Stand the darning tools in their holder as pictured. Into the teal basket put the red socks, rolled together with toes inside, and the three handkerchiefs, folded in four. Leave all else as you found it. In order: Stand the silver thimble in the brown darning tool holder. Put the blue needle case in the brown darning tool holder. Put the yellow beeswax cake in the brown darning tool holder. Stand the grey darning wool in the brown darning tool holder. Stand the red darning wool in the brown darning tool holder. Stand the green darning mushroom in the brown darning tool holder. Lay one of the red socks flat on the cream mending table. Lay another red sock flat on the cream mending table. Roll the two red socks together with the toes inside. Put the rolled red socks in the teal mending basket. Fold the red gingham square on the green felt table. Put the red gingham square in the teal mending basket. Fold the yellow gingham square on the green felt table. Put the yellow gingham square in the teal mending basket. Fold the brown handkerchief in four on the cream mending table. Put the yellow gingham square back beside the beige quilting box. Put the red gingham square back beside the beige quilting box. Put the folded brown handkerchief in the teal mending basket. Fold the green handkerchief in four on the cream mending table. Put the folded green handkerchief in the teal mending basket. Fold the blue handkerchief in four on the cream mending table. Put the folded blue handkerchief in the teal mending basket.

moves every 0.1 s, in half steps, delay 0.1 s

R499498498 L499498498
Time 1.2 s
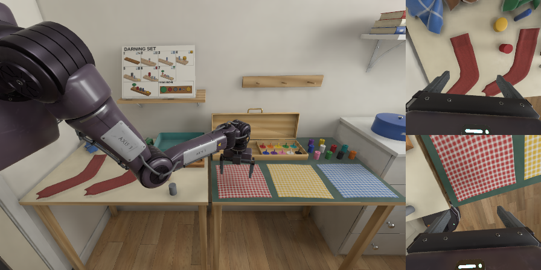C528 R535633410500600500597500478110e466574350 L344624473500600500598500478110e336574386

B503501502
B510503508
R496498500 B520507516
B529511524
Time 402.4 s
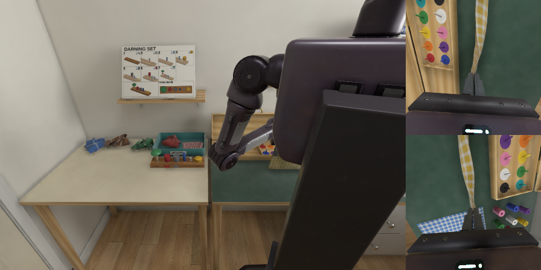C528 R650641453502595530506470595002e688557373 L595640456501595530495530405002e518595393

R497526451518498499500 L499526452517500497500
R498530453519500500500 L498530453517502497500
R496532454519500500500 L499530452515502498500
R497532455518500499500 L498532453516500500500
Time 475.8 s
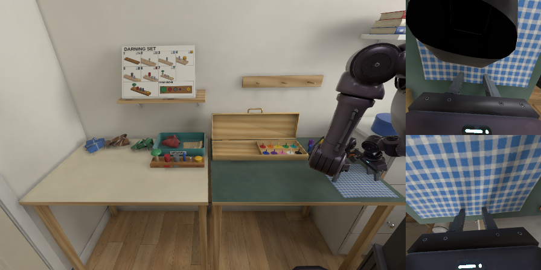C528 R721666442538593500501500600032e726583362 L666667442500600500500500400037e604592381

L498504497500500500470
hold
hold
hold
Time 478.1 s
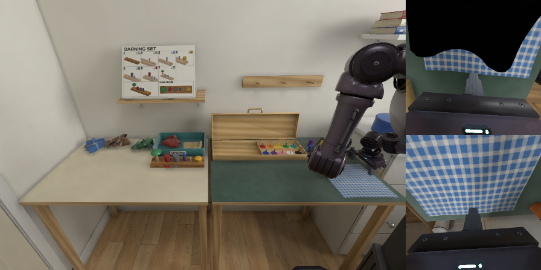C528 R715660442536593500500500600000e725585360 L660665442500600500500500400000e602591377

R454476497501500521500 L478506499
R450488497501502521500 L490512499
R447504497499502522500 L497512499
R453520495499500522500 L500510500
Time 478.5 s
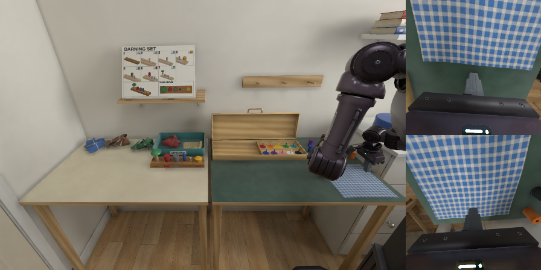C528 R706655442521598500500500600000e720587356 L655667442500600500500500400000e600591374

R465532495501500521500
R477536497501500518500 L501504497
R489534497
R495528499
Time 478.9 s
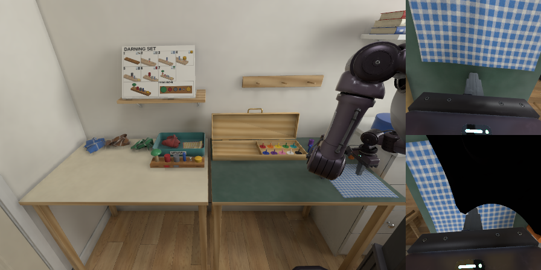C528 R698661441507600500500500600000e714588355 L655667442500600500500500400000e600591375

R499526498
R499522498
R502512499
hold
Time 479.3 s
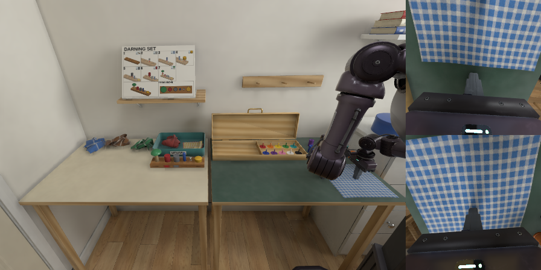C528 R697667441506600500500500600000e714587357 L655667442500600500500500400000e600591375

hold
hold
hold
Re507496508
R500504500
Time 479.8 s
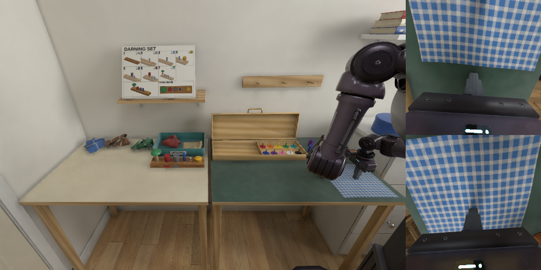C528 R697667441505600500500500600000e714587357 L655667442500600500500500400000e600591375

R496504500
R491504501
R486504499
R483504499
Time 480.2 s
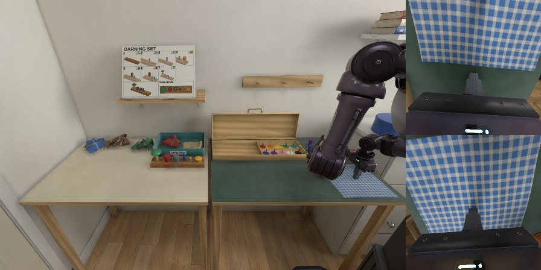C528 R697667441506600500501500600000e715586358 L655667442500600500500500400000e600591375

R483504499
R486504496
hold
hold
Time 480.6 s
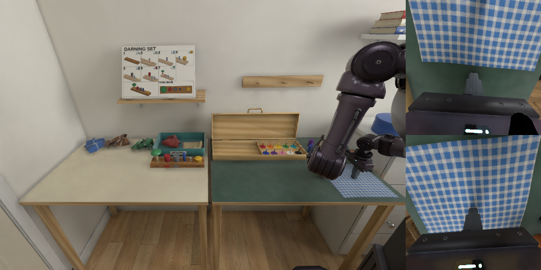C528 R695667441506600500501500600000e714586358 L655667442500600500500500400000e600591375

hold
Re504498507
R494504497e514494515
Re518490522
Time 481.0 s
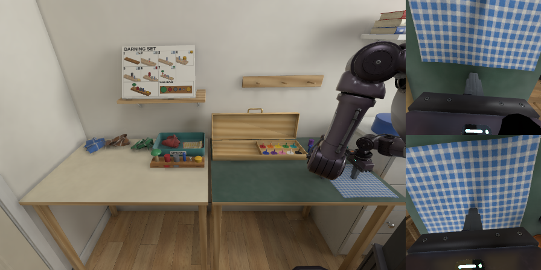C528 R695667441506600500501500600000e714586359 L655667442500600500500500400000e600591375

Re520486526
Re522482529
Re521480532
Re519478533
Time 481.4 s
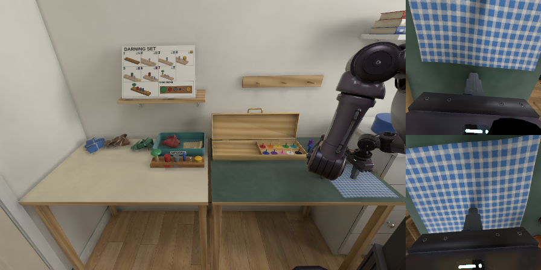C528 R694667441506600500500500600000e719584364 L655667442500600500500500400000e600591375

Re520476534
Re519472535
Re517470536
Re514470536
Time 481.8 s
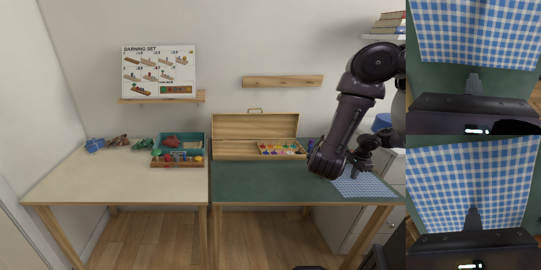C528 R694667441506600500500500600000e723579371 L655667442500600500500500400000e600591375

Re511470535
R496504498501500502500e510468533
Re508468533
Re503468533
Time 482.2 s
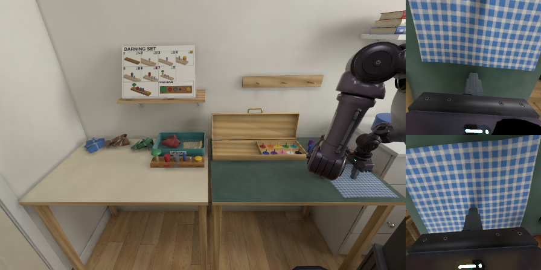C528 R694667441506600500500500600000e726572378 L655667442500600500500500400000e600591375

Re499470531
Re497470530
Re496470528
Re493470527
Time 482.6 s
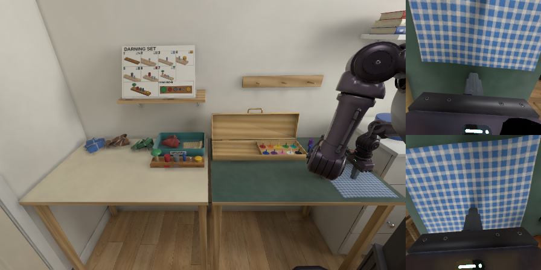C528 R694667441506600500500500600000e727565385 L655667442500600500500500400000e600591375

Re490468527
Re489468525
Re486470524
Re485470523
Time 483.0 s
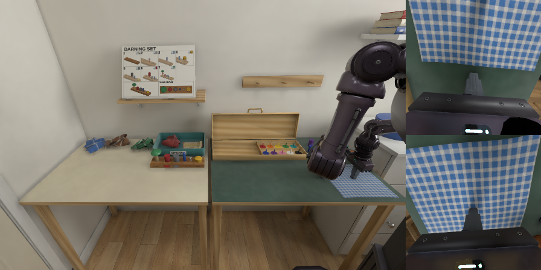C528 R695667441506600500501500600000e727558390 L655667442500600500500500400000e600591375

R496500498e491472519 L501498497
R496490498e502482511 L501490497
R496470498 L501470497
R499446498 L501446497
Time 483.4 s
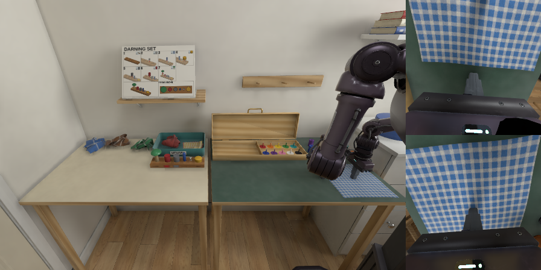C528 R694667441505600500501500600000e726552394 L655667442500600500500500400000e600591375

R501428497 L501428495
R502416496 L501416495
R502410496 L501410497
R499408498e527446510 L500410500
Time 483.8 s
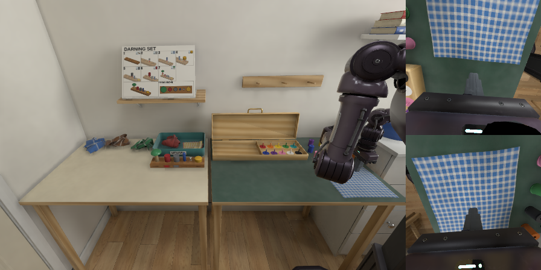C528 R694652441505600501500499600000e734544395 L655652442500600500500500400000e604591369

R499430498e515452510 L500432500
R501466497e504472507 L499466498
Re498492504
hold
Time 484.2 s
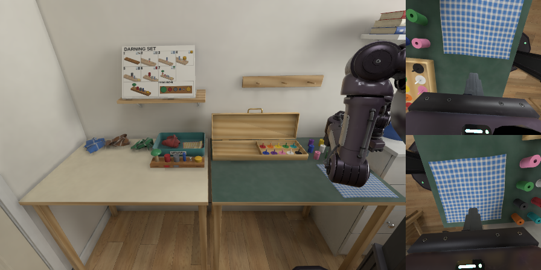C528 R694638441505600501501499600000e739535397 L655638442500600500500500400000e610591365

hold
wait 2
R501500497
hold
R502500496
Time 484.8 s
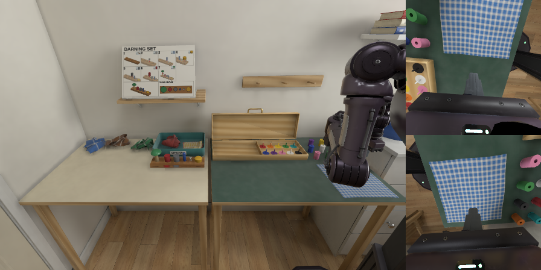C528 R694638441505600500500500600000e739534397 L655638442500600500500500400000e610591365

hold
hold
L512530497500500500540
L527562498500500500540
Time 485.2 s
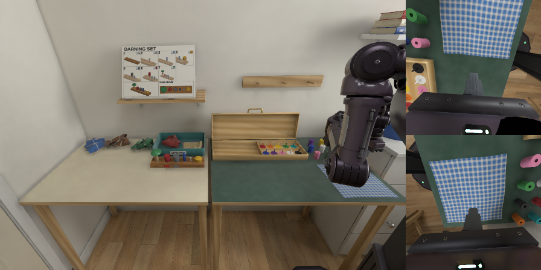C528 R694638441505600500500500600000e739535397 L655639442500600500500500400000e610591365

L532574500500500500540
L531572498500500500540
L526568496502500499540
L519560496502500499540
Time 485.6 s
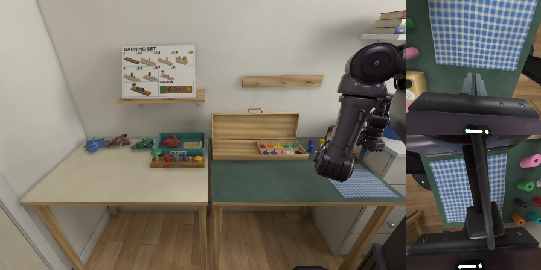C528 R694638441505600500500500600000e739535397 L662655442500600499500499400015e606592373

L512548497500500500531
L508538498
L503524498
L501514497
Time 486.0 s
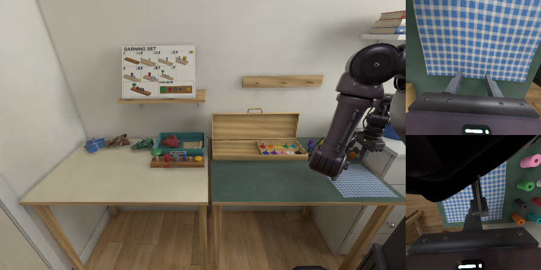C528 R694638441505600500500500600000e739535397 L664665442499600500500500400053e604592379

hold
L501500497
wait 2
L501500497
L501502497
